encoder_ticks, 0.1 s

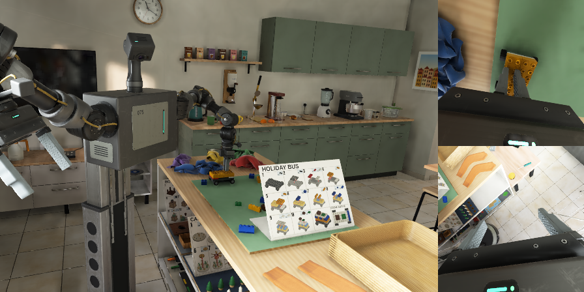R joints -6 123 1 66 -64 55 68, 456 -672 490, 49 27 -83, 40 -91 -6, 110. L joints 79 111 -108 116 -63 -8 -38, 169 617 86, 0 0 -100, 76 -65 0, 13. Torso joints 834. Base. Camera 975 -1012 702, -45 85 -26, 88 48 5
1981,3443,2060,2802,1319,2670,2819,110,2943,3309,822,3373,1335,1952,1620,13,834,0,0,2048

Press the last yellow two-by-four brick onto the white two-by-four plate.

1981,3443,2059,2800,1319,2671,2817,110,2936,3330,878,3404,1289,1965,1635,13,834,0,0,2048
